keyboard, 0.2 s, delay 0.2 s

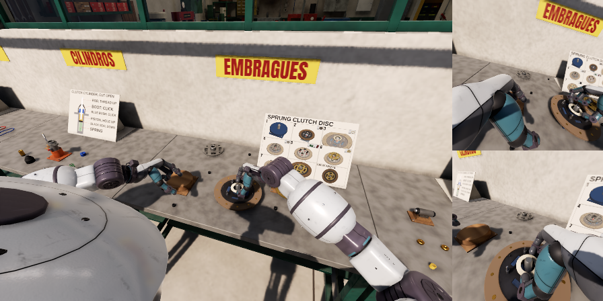R 39 641 645, -47 88 0, -1 -1 100, 31, tips 23 23 137, 24 93 138, 9 55 81. L -218 583 623, 71 71 -3, -4 0 -100, 55, tips 21 -7 153, 21 -109 155, 9 -55 93. Base. Camera 704, -1 57 82, 100 2 0

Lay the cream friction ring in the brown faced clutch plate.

R> f6 w1 x15
